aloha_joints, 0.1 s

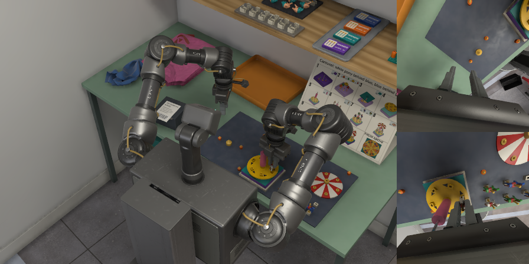R joints 114 3 -115 103 -62 19 14, 475 -35 102, -1 0 -100, -8 -100 0, 11. L joints 122 26 -128 92 -66 28 -95, 571 264 158, 0 0 -100, -92 -39 0, 34. Torso joints 627. Base. Camera -653 -635 1566, 53 46 -71, 61 -79 -5
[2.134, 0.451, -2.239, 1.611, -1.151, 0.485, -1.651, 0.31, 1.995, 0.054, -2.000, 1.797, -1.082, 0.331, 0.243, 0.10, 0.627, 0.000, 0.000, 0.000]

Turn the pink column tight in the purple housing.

[2.134, 0.451, -2.239, 1.611, -1.151, 0.485, -1.651, 0.31, 1.988, 0.055, -2.004, 1.798, -1.080, 0.321, 0.243, 0.06, 0.627, 0.000, 0.000, 0.000]
